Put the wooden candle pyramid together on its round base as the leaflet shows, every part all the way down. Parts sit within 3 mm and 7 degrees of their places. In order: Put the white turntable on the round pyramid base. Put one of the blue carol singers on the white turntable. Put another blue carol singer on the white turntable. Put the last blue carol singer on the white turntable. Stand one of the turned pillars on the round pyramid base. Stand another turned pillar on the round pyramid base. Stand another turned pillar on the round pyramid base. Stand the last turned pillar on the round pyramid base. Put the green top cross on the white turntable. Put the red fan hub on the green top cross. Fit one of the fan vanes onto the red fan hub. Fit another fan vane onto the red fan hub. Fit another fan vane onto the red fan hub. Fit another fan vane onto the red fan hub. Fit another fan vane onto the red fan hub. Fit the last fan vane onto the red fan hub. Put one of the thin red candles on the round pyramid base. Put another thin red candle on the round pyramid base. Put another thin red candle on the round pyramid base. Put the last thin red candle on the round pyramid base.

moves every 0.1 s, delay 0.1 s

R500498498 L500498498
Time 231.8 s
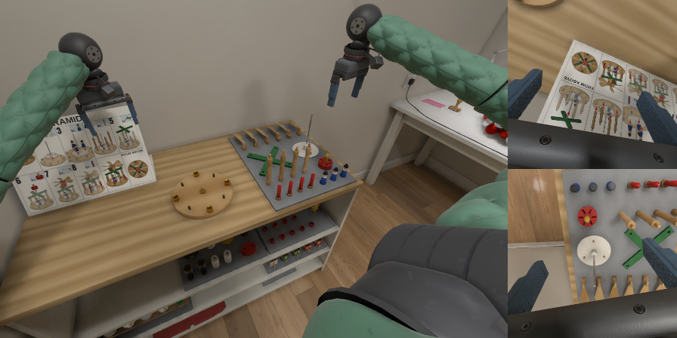C541 R570582429500600500418500443110e655561341 L389594404500600500418500443110e357588292 E465541

B500499500
B499496500
B498492500
B497489501
B497485501
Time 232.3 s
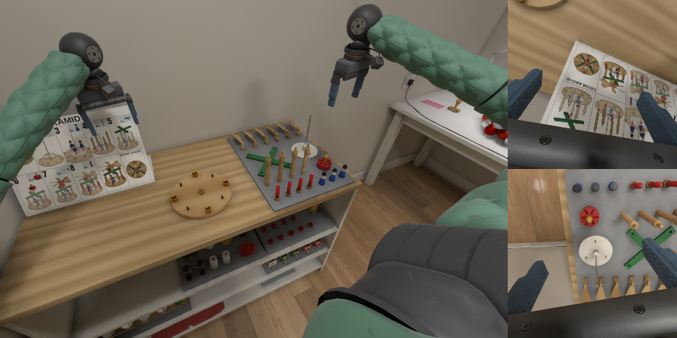C541 R571582429500600500418500443110e656561341 L389594404500600500418500443110e358588292 E465541

B496481501
B494478501
B493474501
B493470501
B493468501
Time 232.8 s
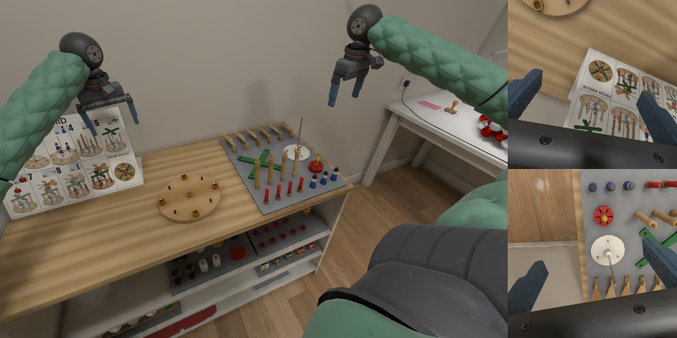C541 R571582429500600500418500443110e656561341 L389593404500600500418500442110e358588292 E465541

B492465502
B491462502
B491460501
B490458501
B490456502
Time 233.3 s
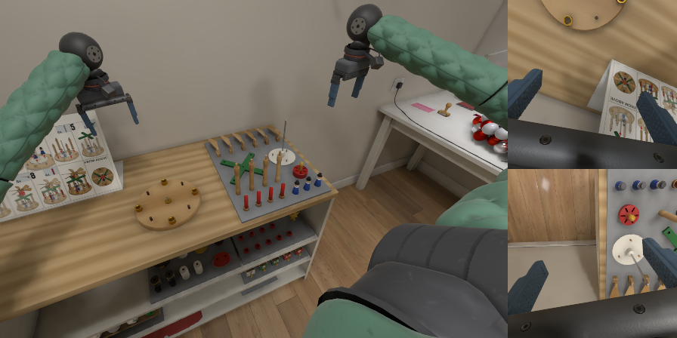C541 R571582429500600500418500443110e656561341 L389594404500600500418500442110e358588292 E465541

B490455502
B489454502
B489453502
B489452502
B489451502
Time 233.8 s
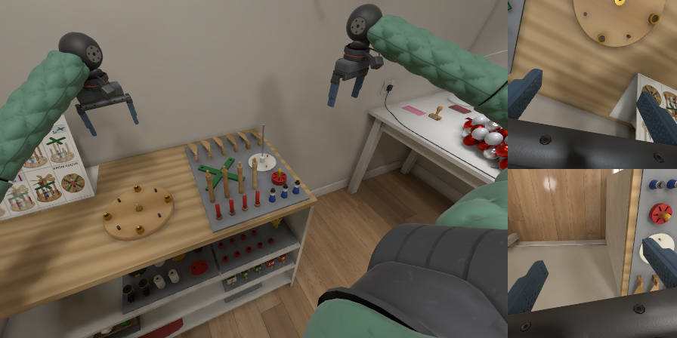C541 R571582429500600500418500443110e656561341 L389594404500600500418500442110e357588292 E465541

B489453502
B488452502
B489453502
B489452502
B489455502
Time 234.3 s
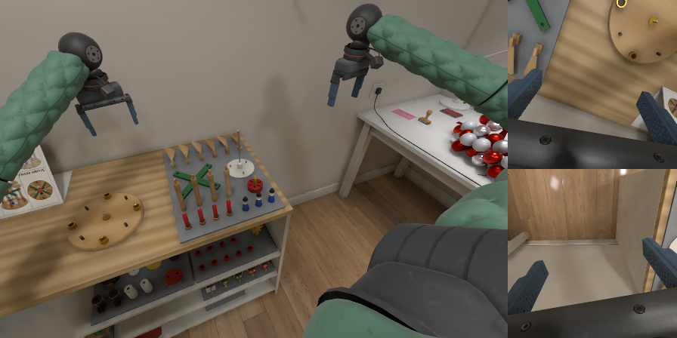C541 R570582429500600500418500443110e655561341 L389593404500600500418500442110e357588292 E465541

B490456502
B491458502
B491460502
B491464502
B491465501
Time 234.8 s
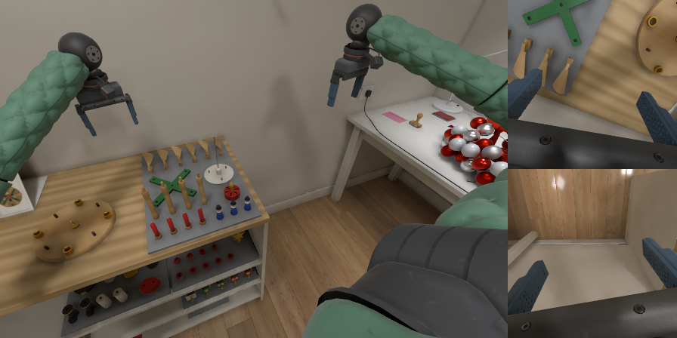C541 R570582429500600500418500443110e655560341 L388594404500600500418500442110e356588291 E465541

B492467501
B494472502
B494475501
B495477501
B496482501
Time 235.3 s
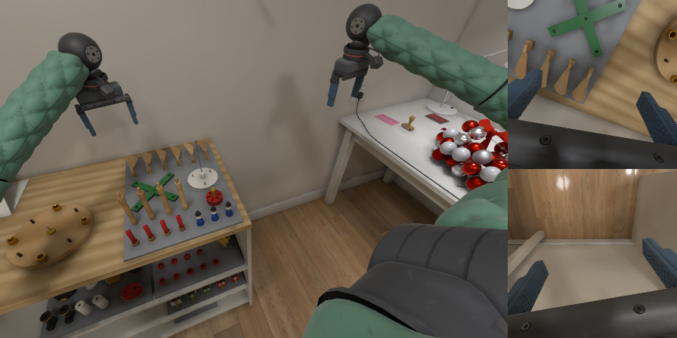C541 R570582429500600500418500443110e655560341 L388594404500600500418500442110e356588291 E465541

B496485500
B497489500
B499493501
B499496501
hold
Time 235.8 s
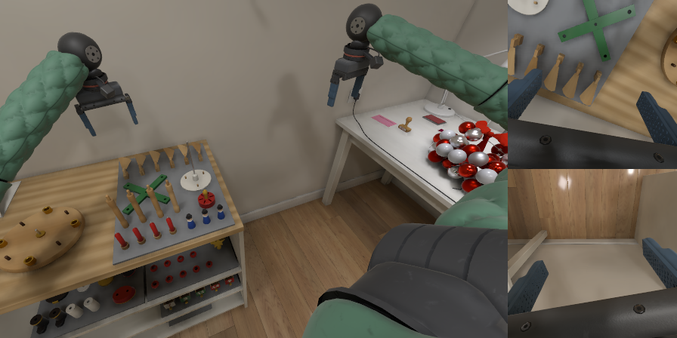C541 R570582429500600500418500443110e655560341 L388593404500600500418500442110e356588291 E465541

hold
hold
hold
hold
E511500
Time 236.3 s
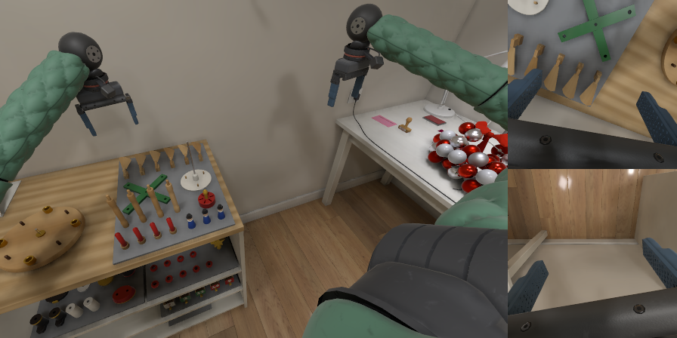C541 R571582429500600500418500443110e655561341 L389593404500600500418500442110e357588292 E465541

E537499
E571498
E602498
E621497
E623497
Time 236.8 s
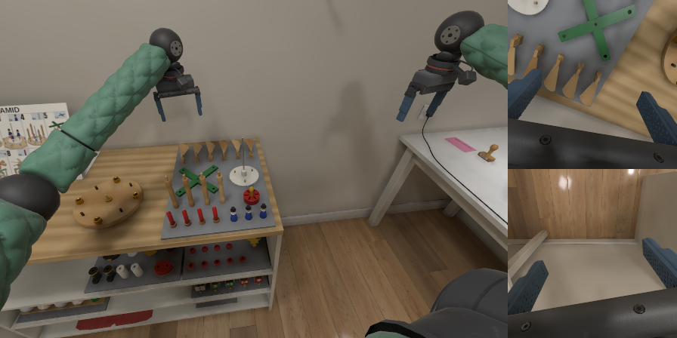C541 R640582387500600500403500477110e686561274 L462594432500600500403500477110e391588339 E487540

E610497
E582498
hold
hold
hold
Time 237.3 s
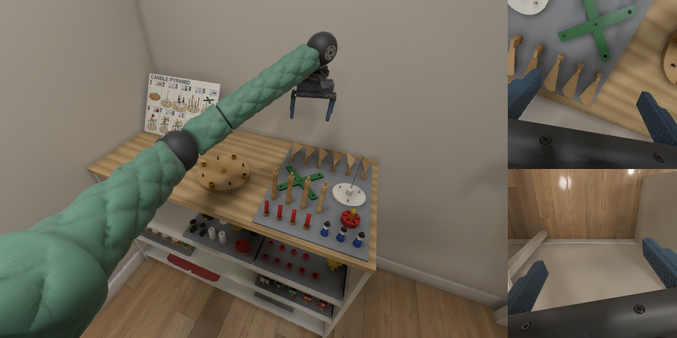C540 R692583315500600500402500519110e688561193 L547594428500600500402500519110e445588373 E511540

hold
hold
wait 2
L501494497
L506490493500502500460e509488502
L516495485500506500460e508480504
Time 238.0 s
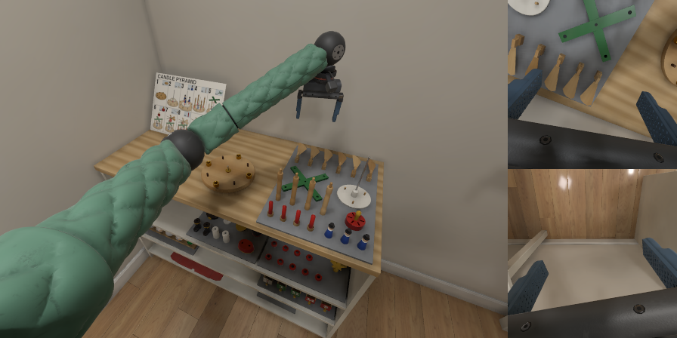C540 R693583314500600500402500519110e688561192 L550592427500600500402500520110e446586373 E511540

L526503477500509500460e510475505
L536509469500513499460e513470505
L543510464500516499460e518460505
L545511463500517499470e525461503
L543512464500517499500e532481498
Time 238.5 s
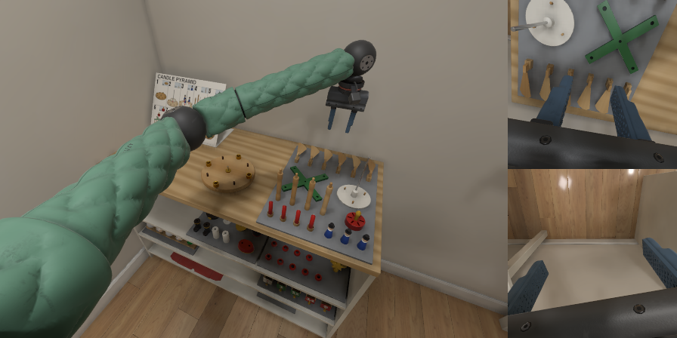C540 R693583314500600500402500519110e688561192 L571598411499600500410499544036e451568376 E511540

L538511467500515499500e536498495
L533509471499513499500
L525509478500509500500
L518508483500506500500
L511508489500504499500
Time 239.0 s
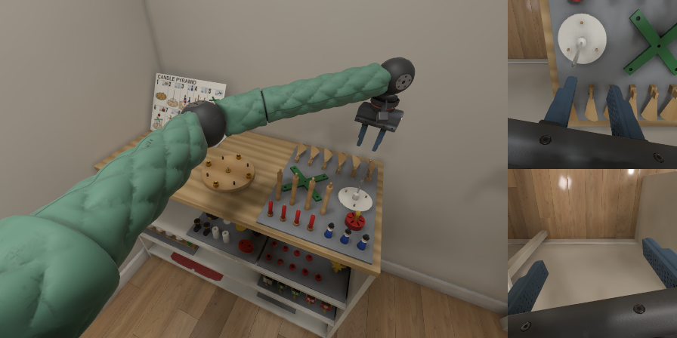C540 R692583314500600500402500519110e687561192 L587604397499600500422499562036e464569374 E511540

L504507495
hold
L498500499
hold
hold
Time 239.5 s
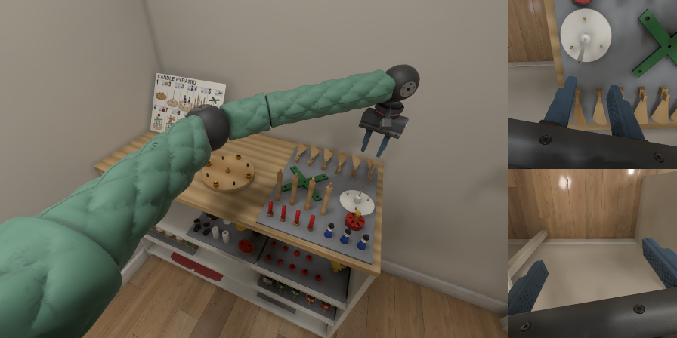C540 R692583314500600500402500519110e687561192 L588607396500600500422500563036e464571374 E511540

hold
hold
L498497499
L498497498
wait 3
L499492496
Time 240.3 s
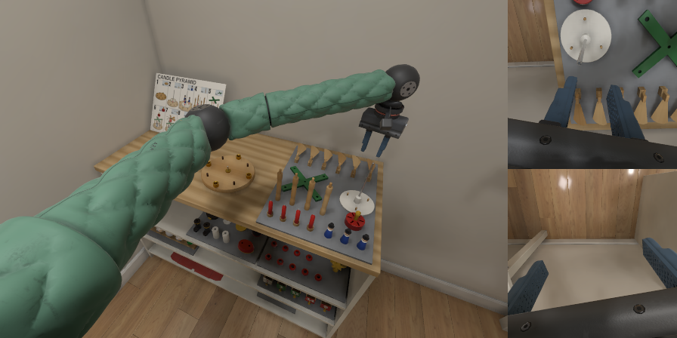C540 R692583314500600500402500519110e687561192 L588606396500600500422500563036e464571374 E511540

L499488491
L500493484
L500501481
L500505486
L499506493
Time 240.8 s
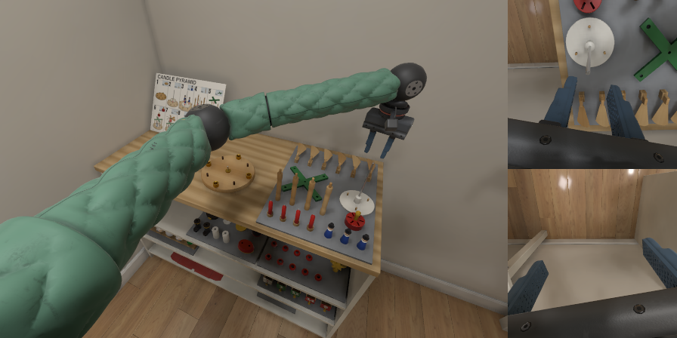C540 R692583314500600500402500519110e687561192 L589605390500600500422500563036e464571374 E511540

L499504497
hold
hold
hold
L499506499e508502498
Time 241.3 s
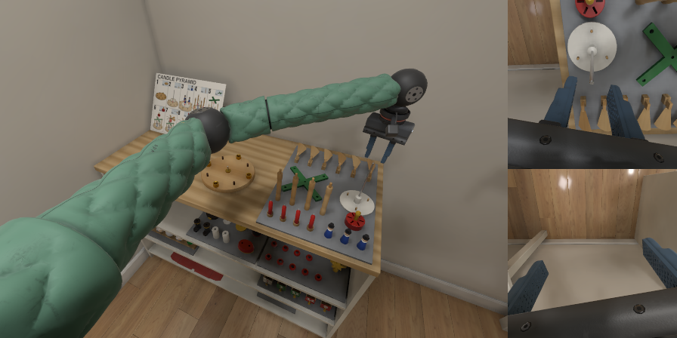C540 R692583314500600500402500519110e687561192 L589607389500600500422500563036e464572374 E511540

L499515499e507506498
L499523500
L499527500
L499525499500501500500
L499522498
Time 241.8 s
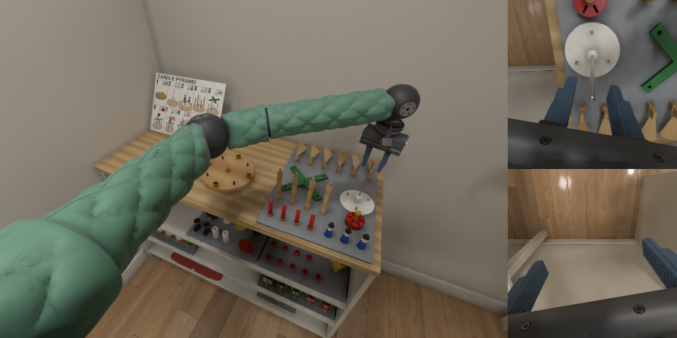C540 R692582314500600500402500519110e687561192 L589619389500600500423500564036e463578373 E511540

L499517499
L499514499
L498509499
L498504499500500500464
L499501499
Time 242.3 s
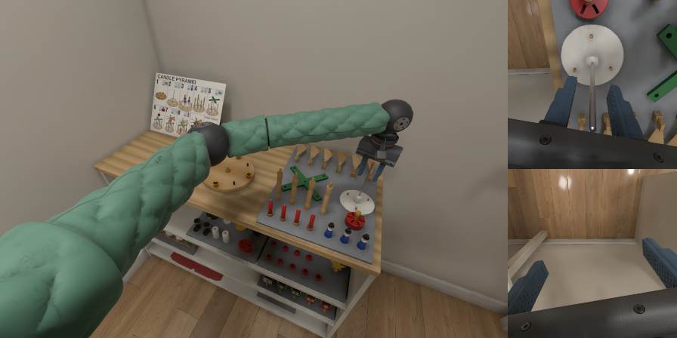C540 R692582314500600500402500519110e687561192 L589626389500600500423500564035e463582372 E511540

hold
hold
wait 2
L498496500
L498489500
L499479499
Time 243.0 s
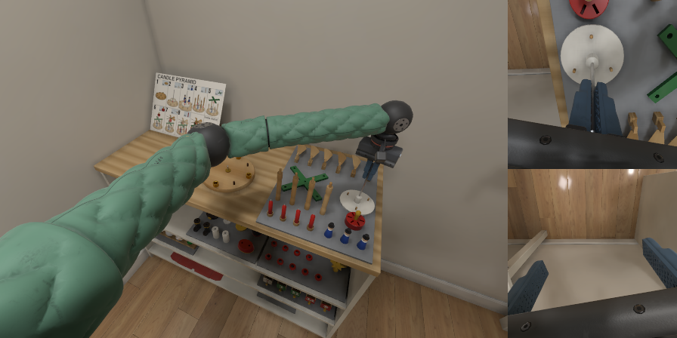C540 R692582314500600500402500519110e687561192 L589626389500600500423500564005e463581372 E511540

L499464498e510480502
L499451498
L498440500
L495436501e508466502
L482441505e494452506
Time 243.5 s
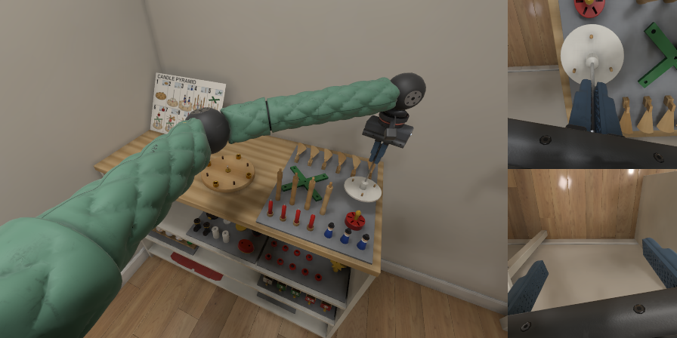C540 R692582314500600500402500519110e687561192 L589602389500600500423500564005e464567374 E511540

Re501496505 L467450510e478456508
Re501496505 L451467517e461463507
L441482521e453476506
Re501495504 L436494522500499500500e451496503
L436497522e450502501
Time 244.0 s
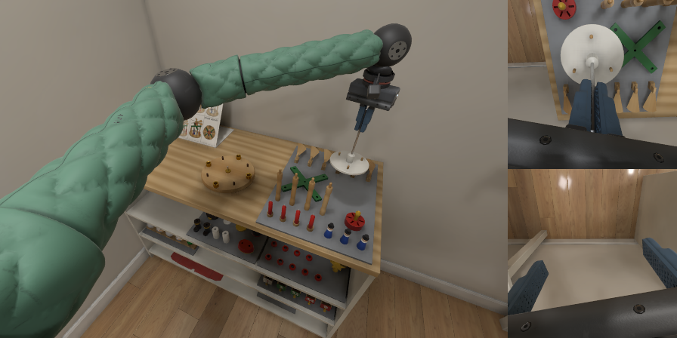C540 R692584314500600500402500519110e687562192 L566585397500600500423500564005e439551378 E511540

Re501500505 L437498522
L438495522
L436495521
L437499520
L436497522
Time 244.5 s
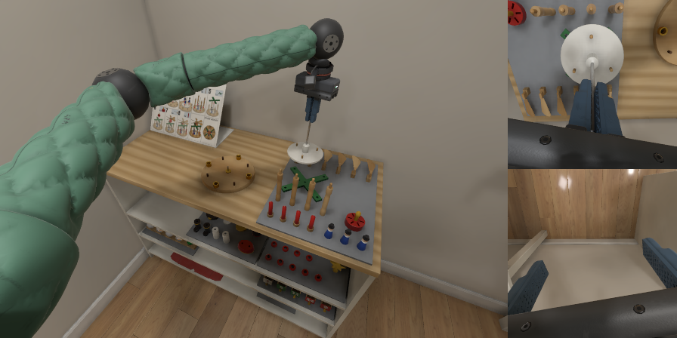C540 R693583314500600500402500519110e688562192 L532583409500600500423500563005e409551375 E511540

L438497522
L437496522e459503488
L437496522e461501487
L436496522e463499486
Re502491505 L438498521e466501486
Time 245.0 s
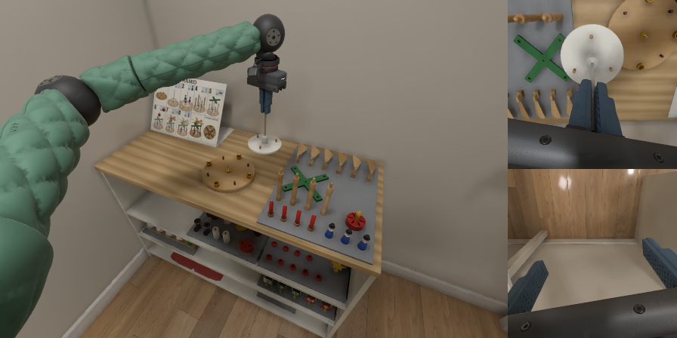C540 R693583314500600500402500519110e688562192 L499582422500600500423500563005e384552367 E511540

L439504520e469505486
L443513519e472507486
L456530515
L473544509
L487550504
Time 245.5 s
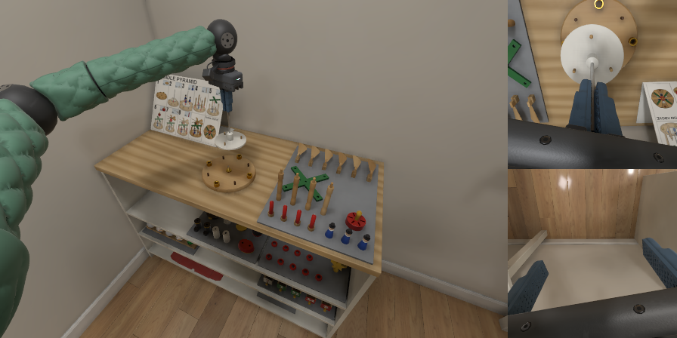C540 R694582314500600500402500519110e689561192 L471592432500600500423500563005e368558359 E511540

L496545501
L499538499e504517501
L498529498e505512502
L498519498e505510502
L498511499e506507503
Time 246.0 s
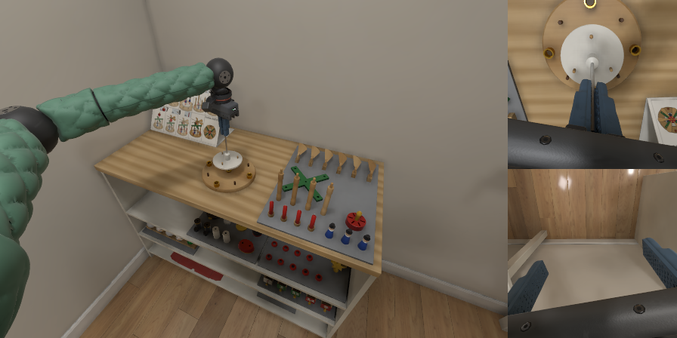C540 R693583314500600500402500519110e688561192 L469614432500600500423500563005e366566357 E511540

L499505499
hold
hold
hold
L499500500
L500502501499500500500
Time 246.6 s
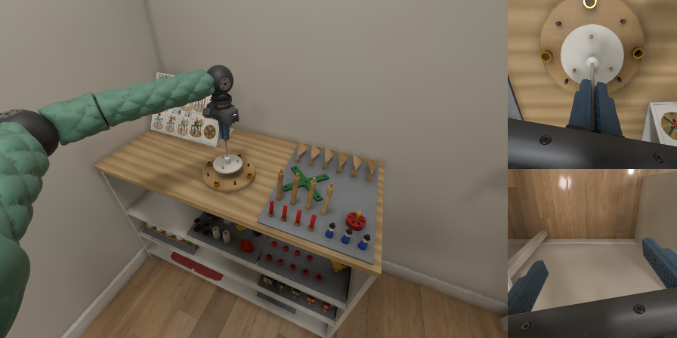C540 R693583314500600500402500519110e689561192 L469616432500600500423500563005e366566357 E511540

L500504500
L499504499
L498505499
L498506499
L499508499
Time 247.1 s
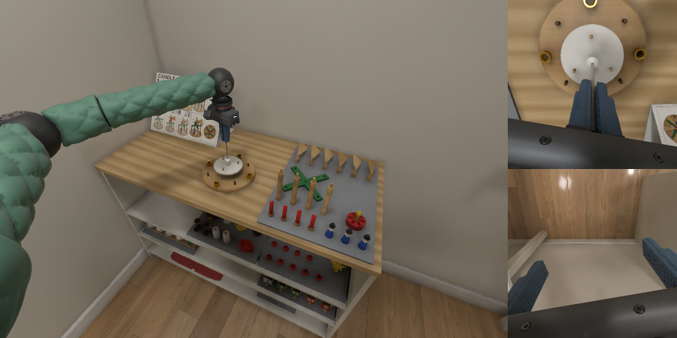C540 R693583314500600500402500519110e689561192 L469619433500600499423500563005e367568357 E511540

L499510499
L499509499
L499506499
L499502499
L499500499
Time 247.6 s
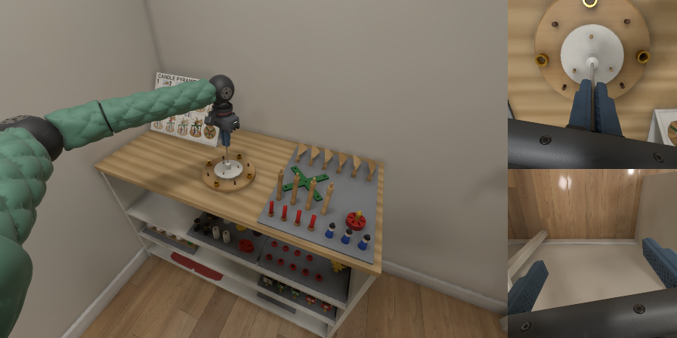C540 R693583314500600500402500519110e689561192 L469624433500600499423500563005e367570357 E511540

hold
hold
L499500499500500499521
hold
L499500499500500500500
hold
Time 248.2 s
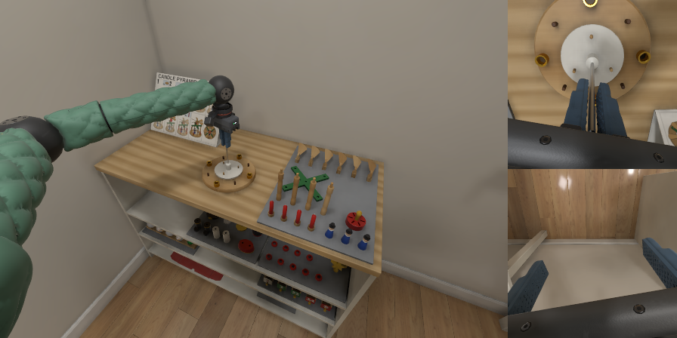C540 R693583314500600500402500519110e689561192 L469624433500600499423500563026e367570357 E511540

hold
hold
L499494499
L499486499
L499479499
L499474499e506489505
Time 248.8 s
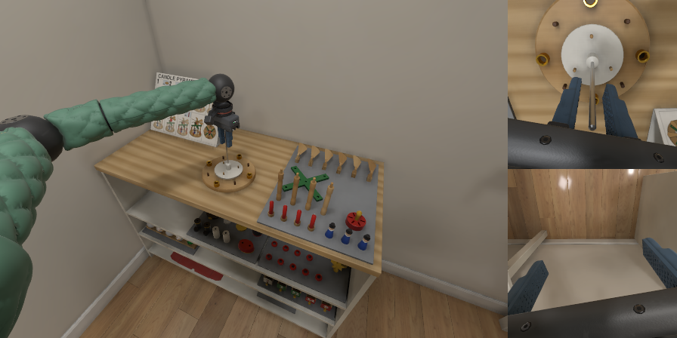C540 R693582314500600500402500519110e689561192 L469621433500600499423500563026e367569357 E511540

L499470499e506488505
L499469499e506487505
L503468495
L510466489501502499500
L522474480502504498510
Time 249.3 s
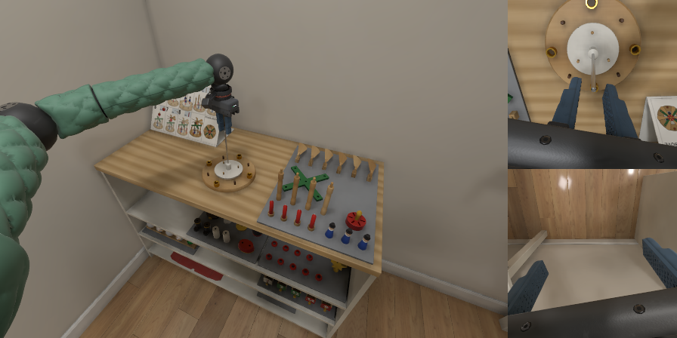C540 R694582314500600500402500519110e689561192 L471605431500600500423500564026e367561358 E511540

L533489470503506497500
L540503463503507497500
L544510459503508496500e518510509
L545512459504508496500e518509509
L544513459504507496500e521511510
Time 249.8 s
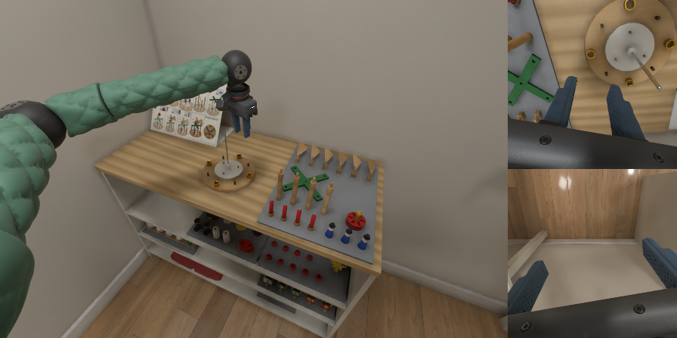C540 R693583314500600500402500519110e688561192 L491604413506600505431500573036e373564361 E511540

L545513459503507496500e524514511
L544513459502508495500e527515511
L544513459503508495500e528514511
L545513458503508495500e533514512
L545512459503507495500
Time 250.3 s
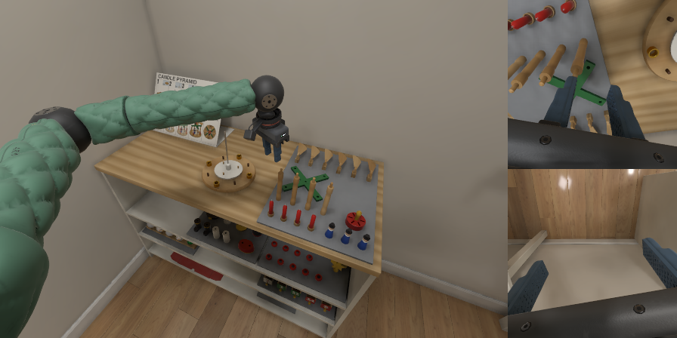C540 R693582314500600500402500519110e688561192 L516611391515598511443500582036e386570367 E511540

L545512458502508495500
L544512459502508495500
L544513459502507495500
L544515459503508495500e540515508
L542520461503508495500
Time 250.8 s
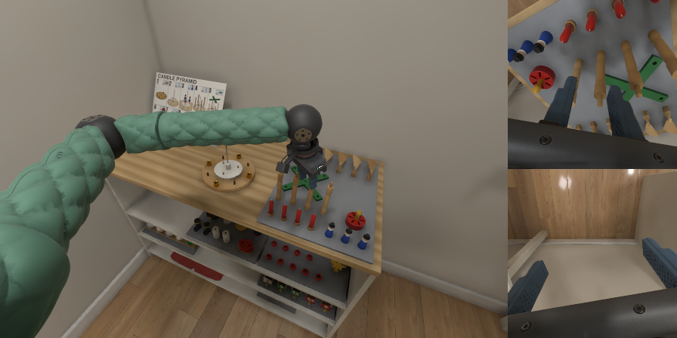C540 R693582314500600500402500519110e688560192 L542619369525596512455500589036e405578372 E511540

L533525469502507495500
L523531477501505496500
L514531485501503497500
L506528492500502499500
L502521496
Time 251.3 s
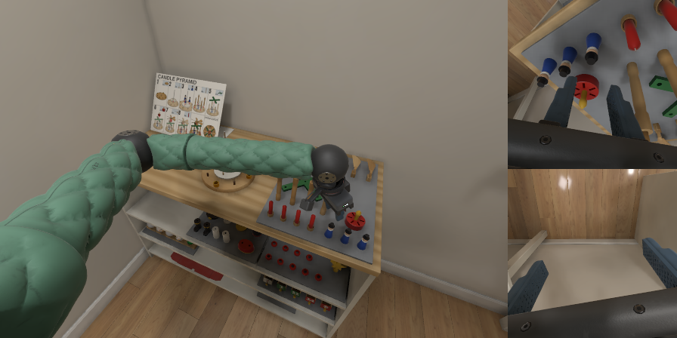C540 R693583314500600500402500519110e688560192 L556635356532594512464500593036e415591371 E511540

L500514498
L499508499
hold
hold
hold
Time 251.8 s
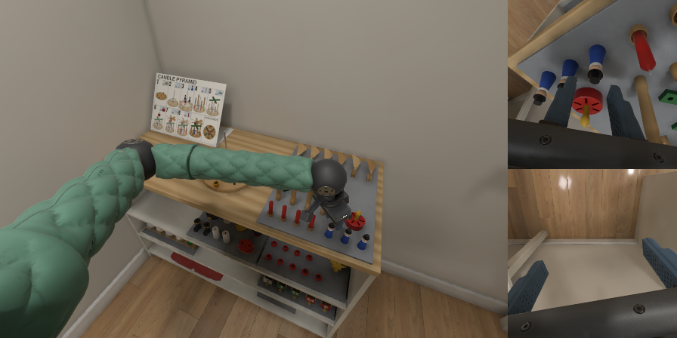C540 R693583314500600500402500519110e688561192 L557641356532594512465500593036e415593370 E511540

L500504500
L500510501501500499500
L500514500e503507498
L499514500
L499513499
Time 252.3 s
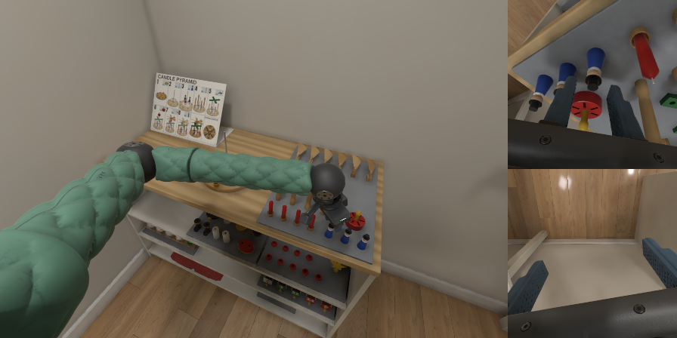C540 R693583314500600500402500519110e688561192 L557646356532594512464500593036e415596369 E511540

L499510499
L499506499
L499503499500500500464
hold
L499499500
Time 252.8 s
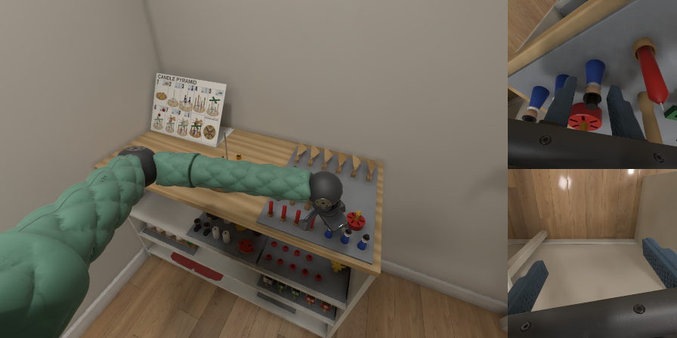C540 R693583314500600500402500519110e688561192 L557651356532594512465500594036e414598369 E511540

hold
hold
hold
L499497499
L499491499
L499481499
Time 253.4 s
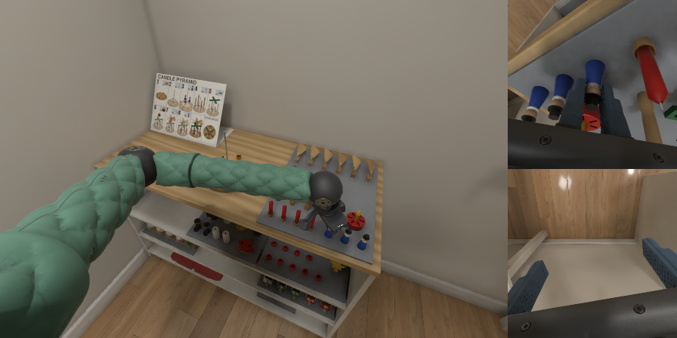C540 R693583314500600500402500519110e688561192 L557650356532594512465500594018e414598369 E511540

L499467499
L497456500500499500500e504477508
L490450505500497500500e497472508
L480452512500494500500
L466464521500492500500
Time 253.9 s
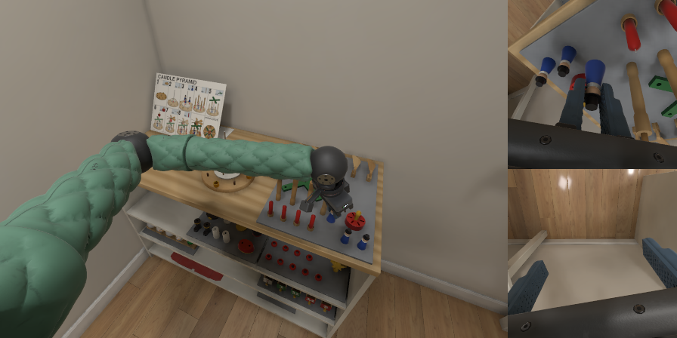C540 R693583314500600500402500519110e688561192 L553627359532594514460500592018e411585372 E511540

L455480529500492500500
L448491534500491500500
L447499534500492500500e452493486
L447502534500492500500
L446502535500492500500
